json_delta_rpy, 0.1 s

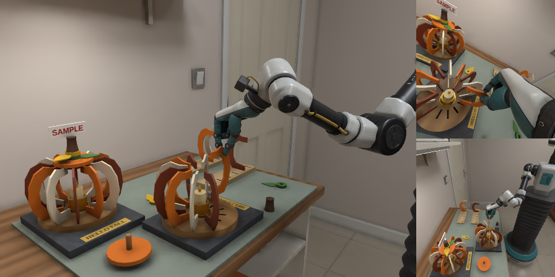R 613 -296 186, 18 2 -98, 42 -90 6, 0, tips 15 39 124, 16 55 126, 7 45 65, -10 41 59, -22 41 53. Base. Camera 929 436 422, -34 -91 -25, -94 35 1

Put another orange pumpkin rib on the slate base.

{}
